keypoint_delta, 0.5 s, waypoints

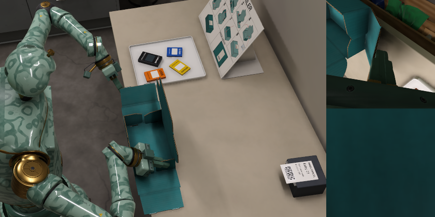R -18 1435 873, 81 56 14, -16 -1 99, 2. L -189 1392 1188, 48 75 -46, -17 59 79, 0. Base. Camera 1483, -1 79 62, 100 2 0

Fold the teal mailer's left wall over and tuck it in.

R500510500501499506502499497 L558435388491526571494535557 B500500500
